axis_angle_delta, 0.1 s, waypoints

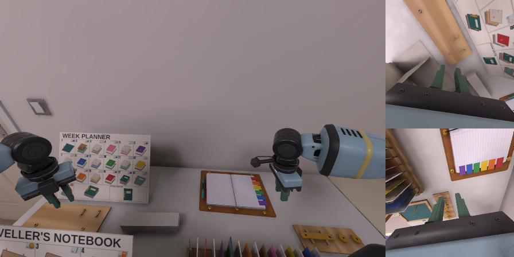R 385 -423 155, -11 -17 -98, 92 -38 -4, 27. L 567 277 174, 0 0 -100, 37 -93 0, 24. Base. Camera 171 -28 596, 83 -27 -49, -31 -95 0

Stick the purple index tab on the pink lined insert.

right position: -0.3 0.0 0.8; rotation: -0.83 0.53 -0.16 0.8
left position: 0.0 -0.1 0.0; rotation: 0.19 -0.94 -0.27 0.1
base: 0.0 0.0 0.0
